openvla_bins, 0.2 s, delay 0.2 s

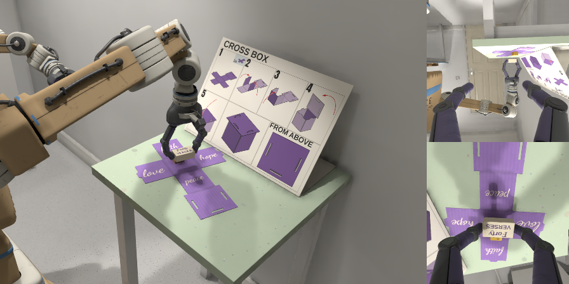R -78 25 1037, -7 84 55, -86 22 -45, 48, tips 0 -32 146, 0 33 146. L -361 -119 1124, 70 58 -41, 68 -37 64, 90, tips 0 53 146, 0 -53 147. Base. Camera 1454, 7 -83 -55

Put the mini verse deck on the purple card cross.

128 128 128 128 128 128 68 128 128 128 128 128 128 128 128 128 128 128 128 182 128 128 128 128 128 128 128 128 128
